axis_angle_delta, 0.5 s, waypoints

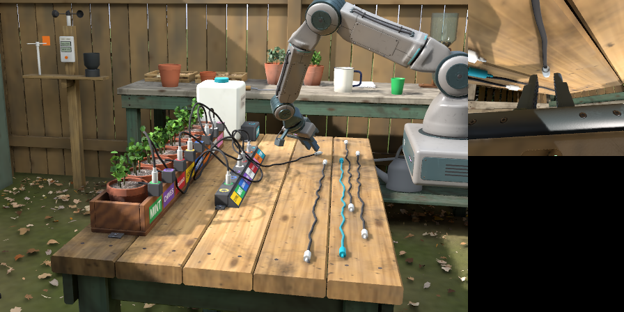R 451 -309 38, -40 -59 -70, 83 -56 -1, 23. Base. Camera 325 1576 487, 20 -95 -25, -98 -21 1

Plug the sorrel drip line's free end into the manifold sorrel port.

position: -1.5 -2.2 -2.3; rotation: 0.13 -0.06 -0.99 0.5
base: 0.0 0.0 0.0
